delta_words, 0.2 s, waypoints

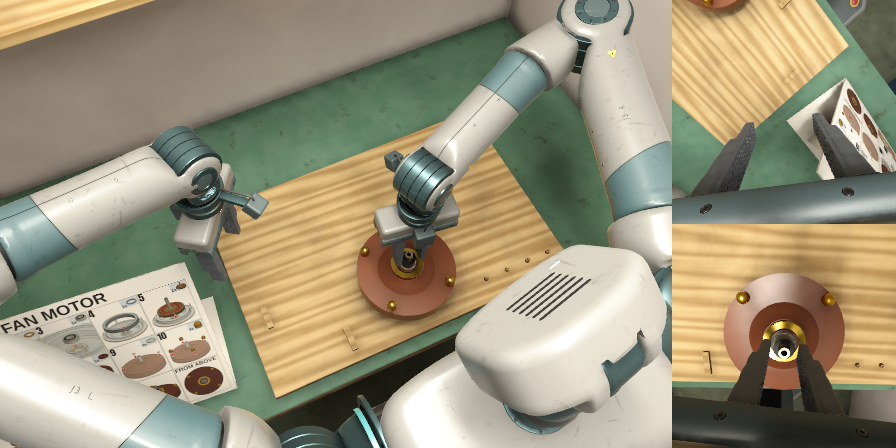R 107 997 446, 0 100 0, 96 0 28, 34. L -200 872 399, 0 100 0, -17 0 -98, 72. Base. Camera 1128, -2 89 45, 100 3 0

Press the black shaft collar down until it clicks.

R right 0 close 15 L right 0 B500500500
